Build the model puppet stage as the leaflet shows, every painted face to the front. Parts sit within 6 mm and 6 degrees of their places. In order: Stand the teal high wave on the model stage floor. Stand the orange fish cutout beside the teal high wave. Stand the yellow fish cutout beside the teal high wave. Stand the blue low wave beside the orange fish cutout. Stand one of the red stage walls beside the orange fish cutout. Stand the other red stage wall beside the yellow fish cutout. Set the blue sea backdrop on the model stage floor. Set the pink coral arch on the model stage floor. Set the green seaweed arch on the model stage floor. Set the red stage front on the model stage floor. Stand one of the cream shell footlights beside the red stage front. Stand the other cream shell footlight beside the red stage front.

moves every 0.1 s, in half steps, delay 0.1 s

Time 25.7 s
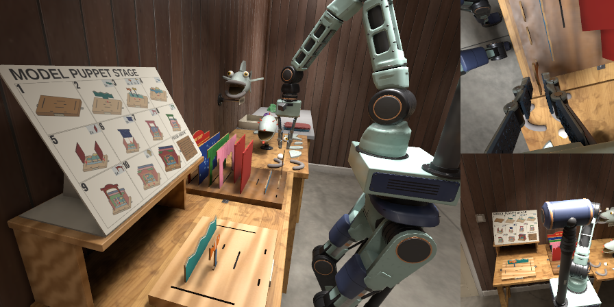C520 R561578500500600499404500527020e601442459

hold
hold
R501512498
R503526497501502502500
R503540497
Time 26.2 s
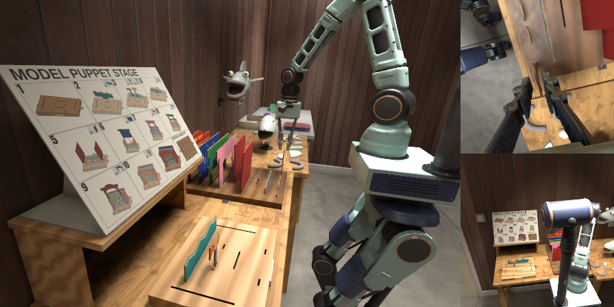C520 R561581500500600500404500527020e600443460

R503548497501500502500
R501540498
R500526500
R500512500
hold
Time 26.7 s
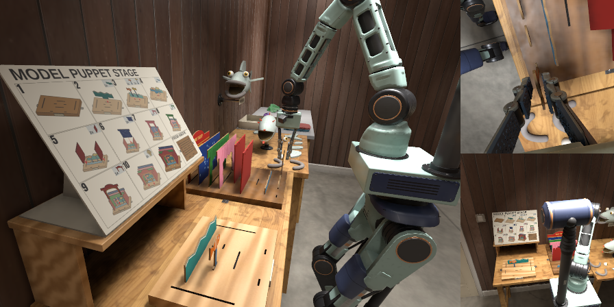C520 R562590499499600501404499527020e596445465

hold
R500500500500500500480
hold
hold
hold
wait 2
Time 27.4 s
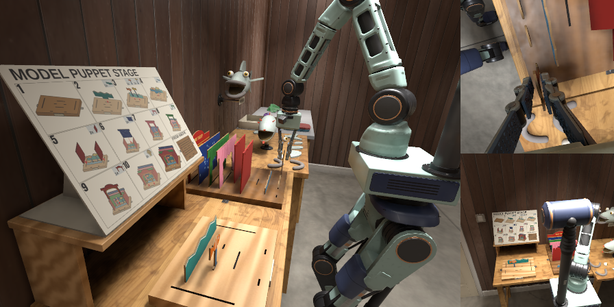C520 R562590499499600501404499527005e595446465

hold
hold
hold
hold
R500488500e502496486
R500474500
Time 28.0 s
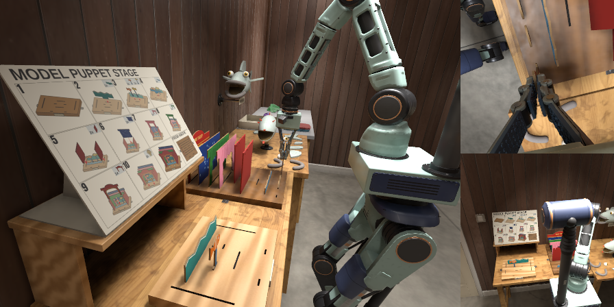C520 R562590499499600501404499527003e595446465

R499460496
R494454492
R476454473
R455460451
R443462433
